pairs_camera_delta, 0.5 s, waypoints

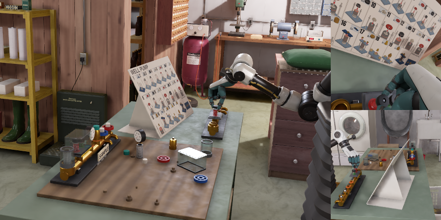R 217 -18 1812, -5 96 27, -70 -23 67, 5, tips 14 33 124, 15 62 125, 6 44 65, -10 41 57, -22 41 52. Base. Camera 1482, 4 -96 -28

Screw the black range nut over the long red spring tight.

position x=+0 y=+0 z=+0 rotation rx=-2.8 ry=+56.1 rz=+15.6 grip=-5 thumb thumb_x=+7 thumb_y=+36 thumb_z=-18 index index_x=+8 index_y=-36 index_z=-20 middle middle_x=+0 middle_y=+1 middle_z=-2 ring ring_x=-1 ring_y=+3 ring_z=-2 little little_x=+0 little_y=+0 little_z=-1 | base forward=+0 left=+0 turn_left=+0.0
